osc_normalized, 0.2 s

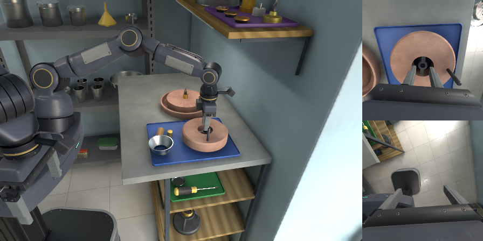R 291 -309 231, 0 0 -100, 0 -100 0, 110. L 661 193 82, 0 0 -100, 13 -99 0, 34. Camera 585 -634 653, -2 83 -56, 100 5 3

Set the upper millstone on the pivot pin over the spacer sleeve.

[0.000, 0.000, 0.000, 0.000, 0.000, 0.000, -1.00, 0.007, -0.003, -0.086, 0.000, 0.000, 0.000, 0.38]
